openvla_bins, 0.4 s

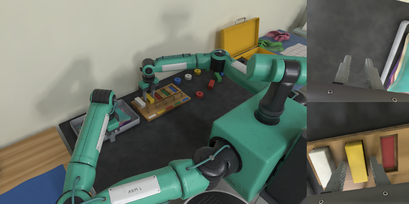R -26 -30 1335, 0 76 66, 81 -38 44, 44. L -181 145 952, 0 75 66, -60 -53 60, 26. Base. Camera 1748, 0 -76 -65

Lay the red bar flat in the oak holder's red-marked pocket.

128 117 119 128 128 128 103 128 128 128 128 128 128 61 128 128 128
